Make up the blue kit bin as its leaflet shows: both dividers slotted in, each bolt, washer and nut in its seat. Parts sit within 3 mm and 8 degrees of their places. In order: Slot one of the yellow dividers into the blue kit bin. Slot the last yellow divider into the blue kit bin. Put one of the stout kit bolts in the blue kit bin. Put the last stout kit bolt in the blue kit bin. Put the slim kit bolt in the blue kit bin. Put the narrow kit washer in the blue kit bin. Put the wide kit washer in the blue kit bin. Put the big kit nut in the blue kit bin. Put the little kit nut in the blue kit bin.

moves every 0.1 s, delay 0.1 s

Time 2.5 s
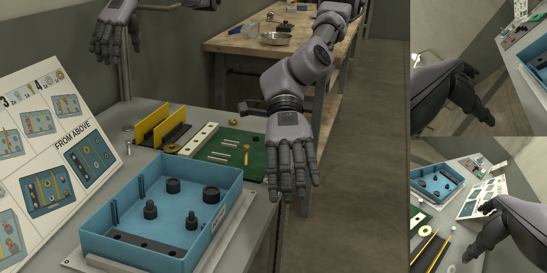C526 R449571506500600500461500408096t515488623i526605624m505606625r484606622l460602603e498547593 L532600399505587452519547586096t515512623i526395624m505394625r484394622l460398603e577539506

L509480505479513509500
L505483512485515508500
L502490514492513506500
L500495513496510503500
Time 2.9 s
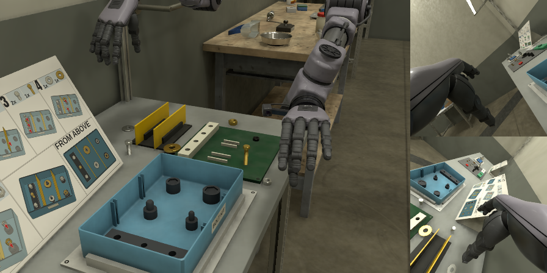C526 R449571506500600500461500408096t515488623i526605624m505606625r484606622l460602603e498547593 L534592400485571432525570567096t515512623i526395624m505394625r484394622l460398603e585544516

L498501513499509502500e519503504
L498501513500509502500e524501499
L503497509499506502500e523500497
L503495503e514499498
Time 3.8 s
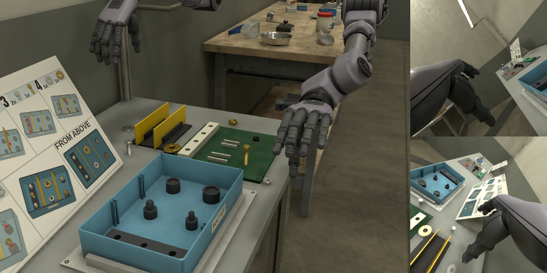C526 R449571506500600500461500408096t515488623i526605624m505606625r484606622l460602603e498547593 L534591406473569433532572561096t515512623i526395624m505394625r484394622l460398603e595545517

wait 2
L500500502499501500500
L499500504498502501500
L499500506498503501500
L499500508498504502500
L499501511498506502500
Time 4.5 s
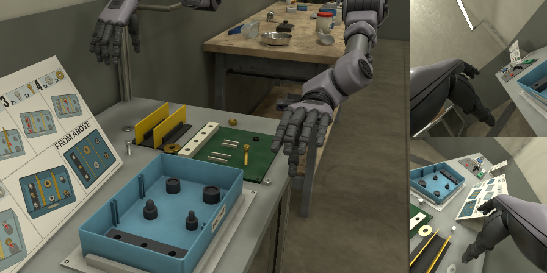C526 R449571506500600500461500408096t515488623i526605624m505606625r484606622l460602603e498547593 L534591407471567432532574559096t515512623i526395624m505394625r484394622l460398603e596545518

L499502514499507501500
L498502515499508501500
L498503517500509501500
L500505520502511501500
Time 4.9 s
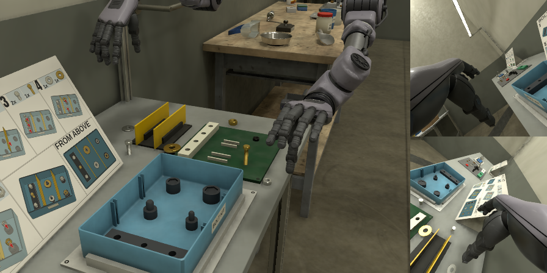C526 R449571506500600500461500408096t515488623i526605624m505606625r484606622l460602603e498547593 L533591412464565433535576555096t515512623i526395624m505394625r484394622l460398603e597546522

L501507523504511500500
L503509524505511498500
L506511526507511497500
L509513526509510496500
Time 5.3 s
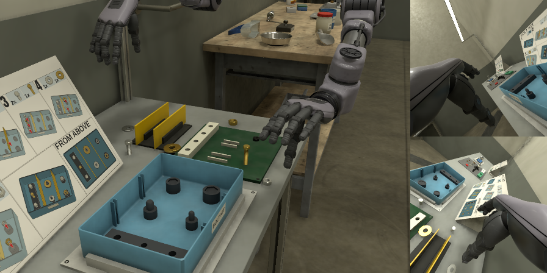C526 R449571506500600500461500408096t515488623i526605624m505606625r484606622l460602603e498547593 L533594422453568443545574551096t515512623i526395624m505394625r484394622l460398603e599547529

L512514526512509494500
L516515525513507492500
L520514523514504490500
L524513521515501489500
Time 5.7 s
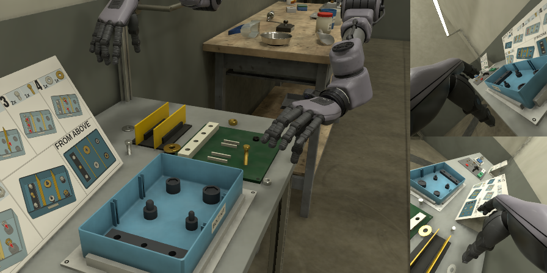C526 R449571506500600500461500408096t515488623i526605624m505606625r484606622l460602603e498547593 L538600434453579461557561555096t515512623i526395624m505394625r484394622l460398603e601548536

L527512520515498489500
L529510518514495488500
L530507515512493488500
L530504513511491488500
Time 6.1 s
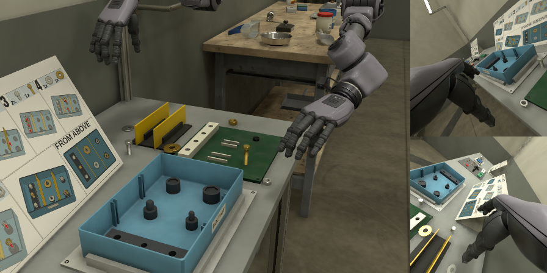C526 R449571506500600500461500408096t515488623i526605624m505606625r484606622l460602603e498547593 L549606443467592478564539566096t515512623i526395624m505394625r484394622l460398603e603548543

L531502510510489488500
L528500509508489489500
L525497507506489491500
L522496505504490492500
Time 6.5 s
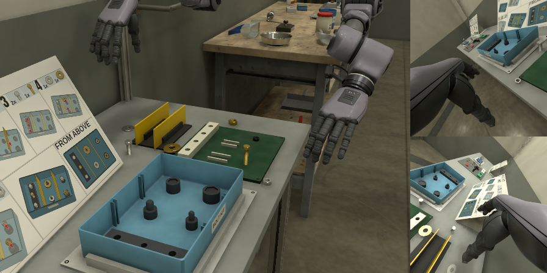C526 R449571506500600500461500408096t515488623i526605624m505606625r484606622l460602603e498547593 L561607448482598488559520578096t515512623i526395624m505394625r484394622l460398603e604547548

L518497503503492494500
L514497503502494495500
L510498502501495496500
L505499501
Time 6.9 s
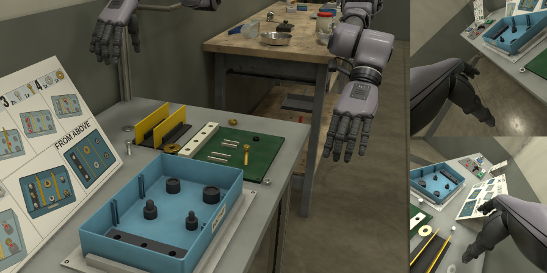C526 R449571506500600500461500408096t515488623i526605624m505606625r484606622l460602603e498547593 L570606450493599492550510586096t515512623i526395624m505394625r484394622l460398603e605547551

hold
hold
hold
hold
B499503496
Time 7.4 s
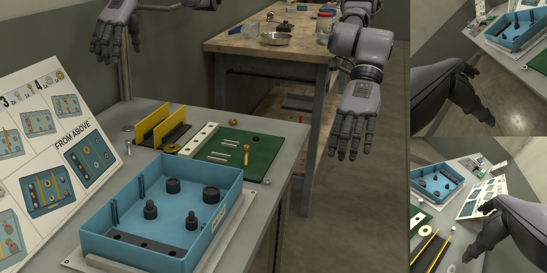C526 R449571506500600500461500408096t515488623i526605624m505606625r484606622l460602603e498547593 L572605451496600493547508588096t515512623i526395624m505394625r484394622l460398603e605547552

B497511485
B495522471
B493534458
B492543446
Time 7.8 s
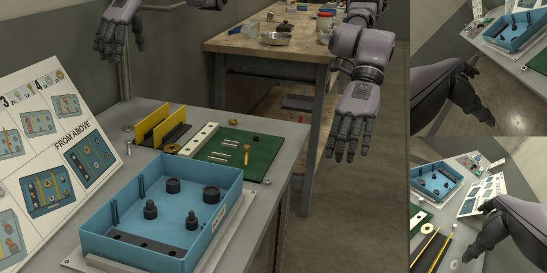C526 R451571511500600500456500410096t515488623i526605624m505606625r484606622l460602603e504547594 L571605448496600493552508585096t515512623i526395624m505394625r484394622l460398603e609547549

B490550437
B490556428
B489560423
B489562421
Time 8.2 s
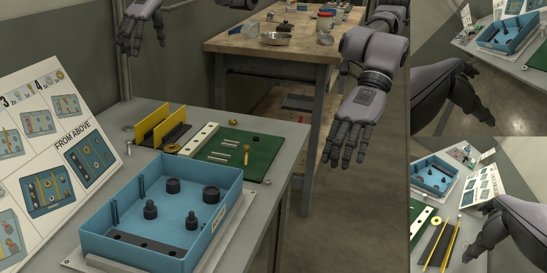C526 R463571525500600500440500420096t515488623i526605624m505606625r484606622l460602603e528547597 L569605441495600494567508573096t515512623i526395624m505394625r484394622l460398603e624547534

B489560423
B490560424
B490555430
B491549437
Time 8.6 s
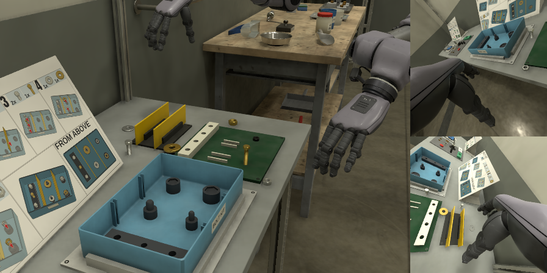C526 R480571538500600500424500435096t515488623i526605624m505606625r484606622l460602603e560547595 L565605433494600495582508557096t515512623i526395624m505394625r484394622l460398603e639547511

B492541447
B494531460
B495520474
B497510487
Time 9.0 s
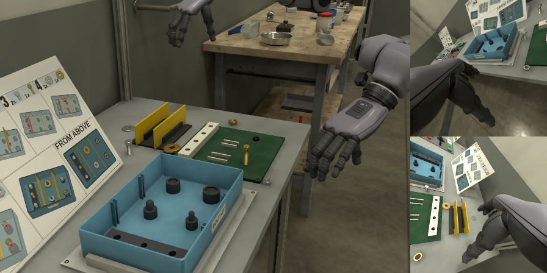C526 R492571544500600500415500447096t515488623i526605624m505606625r484606622l460602603e581547588 L561605428493600496589508544096t515512623i526395624m505394625r484394622l460398603e646547493

B500503493
B502499489
B503498479
B504499468
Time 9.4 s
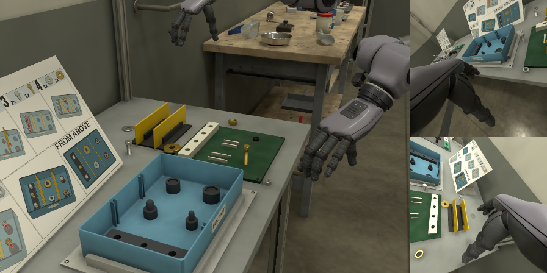C526 R493571547500600500413500450096t515488623i526605624m505606625r484606622l460602603e585547587 L558605429493600496591508541096t515512623i526395624m505394625r484394622l460398603e646547490

B505499458
B506499448
B507498440
B508498433
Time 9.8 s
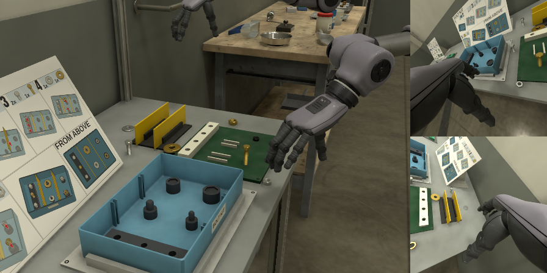C526 R493571562500600500408500461096t515488623i526605624m505606625r484606622l460602603e588547589 L542605436492600497595508529096t515512623i526395624m505394625r484394622l460398603e638547486

B509498427
B510498422
B510497419
B510497418
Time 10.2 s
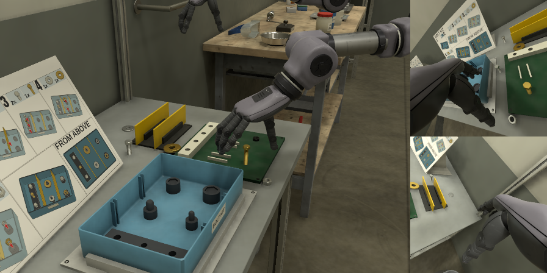C526 R497571586500600500402500482096t515488623i526605624m505606625r484606622l460602603e596547592 L518605452492600499599508508096t515512623i526395624m505394625r484394622l460398603e623547481

B510497416
B510497417
B510497418
B510497423
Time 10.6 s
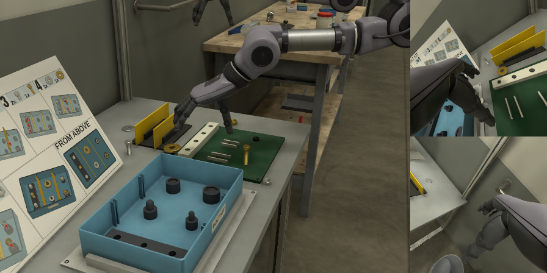C526 R507571611500600500400500506096t515488623i526605624m505606625r484606622l460602603e605547593 L496605476492600501598508484096t515512623i526395624m505394625r484394622l460398603e605547479

B509498428
B508498434
B507498441
B506498450
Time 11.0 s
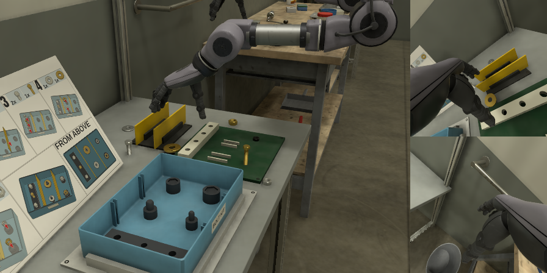C526 R521571630500600500404500527096t515488623i526605624m505606625r484606622l460602603e613547593 L482605501492600503593508464096t515512623i526395624m505394625r484394622l460398603e588547481

B505499458
B504499467
B503499478
B502500489
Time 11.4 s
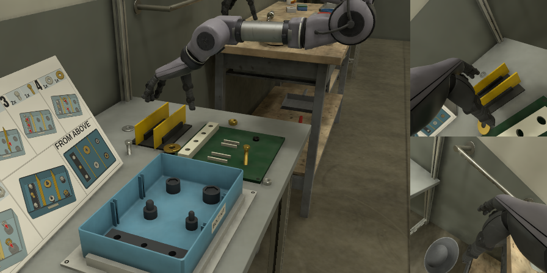C526 R530571640500600500407500538096t515488623i526605624m505606625r484606622l460602603e618547591 L476605515493600504588508454096t515512623i526395624m505394625r484394622l460398603e579547483

hold
hold
hold
hold
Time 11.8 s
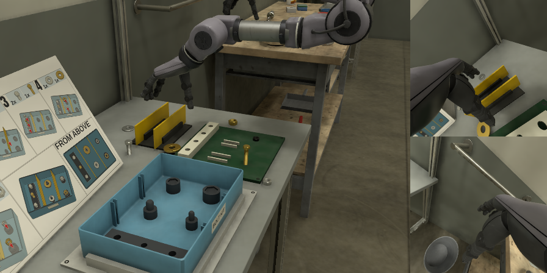C526 R531571640500600500408500539096t515488623i526605624m505606625r484606622l460602603e618547591 L476605517493600504588508453096t515512623i526395624m505394625r484394622l460398603e577547484

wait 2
Lr500502500
Lr502525500l502510504
Lr505555484l508539504
Lr505560458l513561483
Lr502540446l510553455
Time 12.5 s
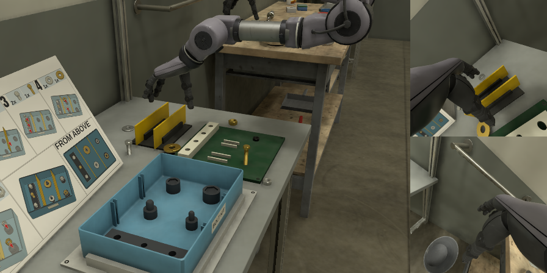C526 R531571640500600500408500539096t515488623i526605624m505606625r484606622l460602603e618547591 L476605517493600504588508453096t515512623i526395624m505394625r486420621l463411608e577547484

Lr500513462l505526456
Lr500502483
Lr500500495l500500493
L499501501t500498501i500502501m500502500l500500496
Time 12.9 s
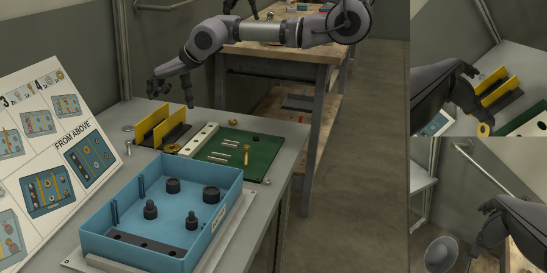C526 R531571640500600500408500539096t515488623i526605624m505606625r484606622l460602603e618547591 L476605517493600504588508453096t515512623i526395624m505394625r489459569l473463564e577547484

L497503502t500495501i499505501m500506500
L496506503t500492501i499508501m500509500
L497508503t500490501i499510500m500511500
L498509501t500489500i499510500m500511500
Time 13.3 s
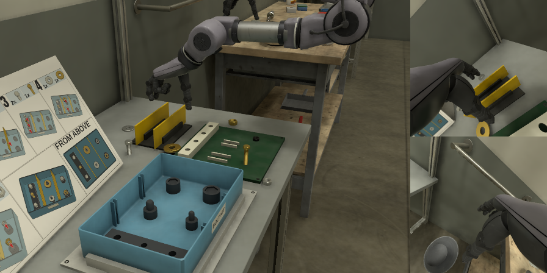C526 R531571640500600500408500539096t515488623i526605624m505606625r484606622l460602603e618547591 L475606517493600504588508453093t515507624i525400626m505399625r489460566l473463560e576547485

L500506500t500489500i499510500m500511500
Lt500489500i499510500m500511500
Lt500489500i499511500m500511500
Lt500488500i499511500m500511500
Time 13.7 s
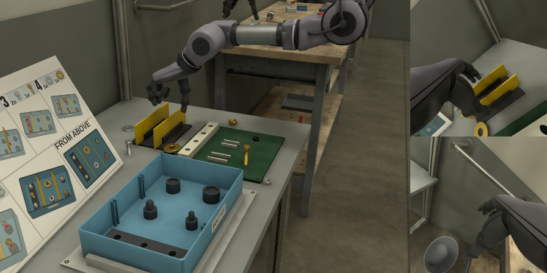C526 R531571640500600500408500539096t515488623i526605624m505606625r484606622l460602603e618547591 L474609518493600504588508453067t515494624i524413626m505413625r489460566l473463560e575547485

Lt500489500i499511500m500511500
Lt500490500i499511500m500511500
Lt500491500i499511500m500511500
Lt500491500i499506500m500505500
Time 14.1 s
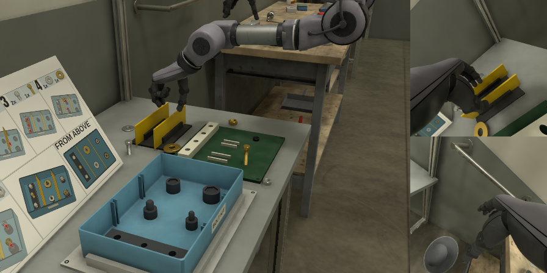C526 R531571640500600500408500539096t515488623i526605624m505606625r484606622l460602603e618547591 L474609518493600504588508453040t515481624i523426626m505426625r489460566l473463560e575547485

Lt500495500i499506500m500505500
Lt500497500m500503500
Lm500501500
L500503500t500491497i500505498m500505498r500500498l500500498
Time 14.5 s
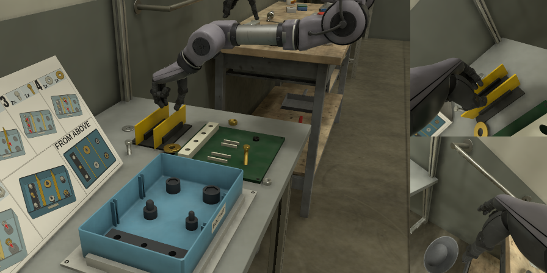C526 R531571640500600500408500539096t515488623i526605624m505606625r484606622l460602603e618547591 L474609518493600504588508453025t515474625i522435626m505434625r489460566l473463560e575547485

L500508499t500498500i500500499m500501500r500501500l500500499
L500513499t500497499i500501499m500502499
L501517499t501493498i500503499m500503499r500500498l500500499
L501519500t501485495i499507498m500507497r500500497l500500497
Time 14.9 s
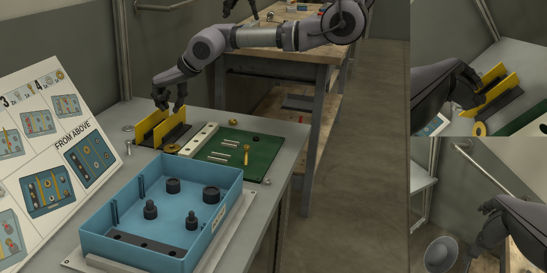C526 R531571640500600500408500539096t515488623i526605624m505606625r484606622l460602603e618547591 L474612517493600504588508453018t515470624i522437624m505436625r489460566l473463559e575547485

L500519500t501488496m500505498
L499515500t499508503i500495502m500496502r500500502l500500502
L500511500t499514505
L501506500t499514504i501493502
